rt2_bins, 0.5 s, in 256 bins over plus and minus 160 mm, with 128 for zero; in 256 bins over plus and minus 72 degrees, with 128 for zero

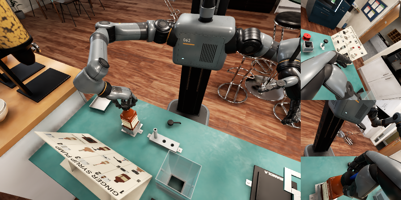R 510 -262 972, 0 -1 -100, -58 82 0, 35, tips 16 21 123, 26 72 124, 6 72 124, -14 43 56. L 480 275 1128, 75 -62 -26, -53 -78 32, 96, tips 17 13 122, 29 -106 124, 6 -107 125, -18 -107 121. Base. Camera 886 31 1523, -60 -26 -76, -33 94 -6

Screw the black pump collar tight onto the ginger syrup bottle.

0 128 129 127 128 127 33 202 129 128 128 128 128 128 128 128 128 128 128 128 128 128 128 128 128 128 0 128 128 128 128 128 128 128 128 128 128 128 128 128 128 128
